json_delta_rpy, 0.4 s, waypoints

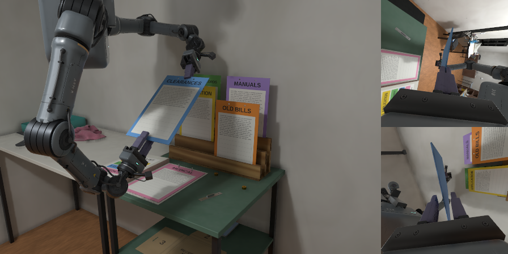R 208 -86 260, 57 53 63, 47 42 -78, 32. L 398 78 457, -32 -75 -58, -46 -41 79, 2. Base. Camera 143 -1180 595, 20 94 -26, 98 -21 -1

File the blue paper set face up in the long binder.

{"right": {"position": {"x": 0.8, "y": 0.6, "z": 0.0}, "rotation": {"roll": -0.1, "pitch": 0.1, "yaw": 0.0}, "grip": 0.00}, "left": {"position": {"x": 0.0, "y": 0.1, "z": 0.6}, "rotation": {"roll": -0.2, "pitch": 0.2, "yaw": 0.0}, "grip": 0.00}, "base": {"forward": -0.3, "left": 0.0, "turn_left": 0.0}}
